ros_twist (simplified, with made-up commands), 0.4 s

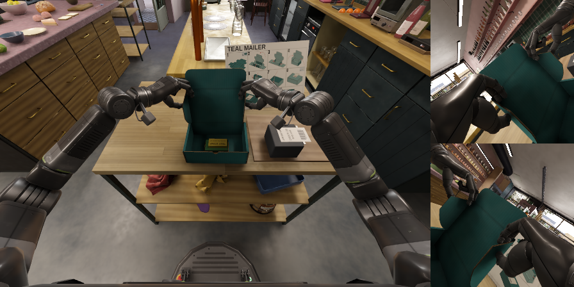R 562 -106 1056, 49 40 -77, 58 51 63, 17, tips 14 36 119, 22 65 123, 6 71 122, -10 40 62, -21 40 56. L 571 104 1055, 46 -43 -78, -54 56 -63, 30, tips 13 -25 124, 24 -71 125, 6 -70 125, -10 -40 61, -21 -39 55. Base. Head 0 49. Camera 83 0 1400, 64 0 -77, 0 -100 0

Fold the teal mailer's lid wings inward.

right_twist: {linear: {x: 0.000, y: 0.010, z: 0.003}, angular: {x: 0.28, y: -0.14, z: -0.30}}
right_gripper: {position: 0.015}
right_thumb: {thumb_x: 0.005, thumb_y: 0.004, thumb_z: -0.001}
right_index: {index_x: 0.000, index_y: 0.000, index_z: 0.000}
right_middle: {middle_x: -0.001, middle_y: 0.003, middle_z: -0.001}
right_ring: {ring_x: 0.000, ring_y: 0.000, ring_z: 0.000}
right_little: {little_x: 0.000, little_y: 0.000, little_z: 0.000}
left_twist: {linear: {x: -0.002, y: -0.010, z: 0.005}, angular: {x: -0.30, y: -0.10, z: 0.28}}
left_gripper: {position: 0.038}
left_thumb: {thumb_x: 0.001, thumb_y: 0.013, thumb_z: 0.001}
left_index: {index_x: 0.000, index_y: 0.000, index_z: 0.000}
left_middle: {middle_x: 0.001, middle_y: -0.006, middle_z: 0.001}
left_ring: {ring_x: 0.001, ring_y: 0.000, ring_z: 0.006}
left_little: {little_x: -0.001, little_y: 0.001, little_z: 0.007}
cmd_vel: {linear: {x: 0.000, y: 0.000}, angular: {z: 0.000}}
head: {pan: 0.00, tilt: 0.00}
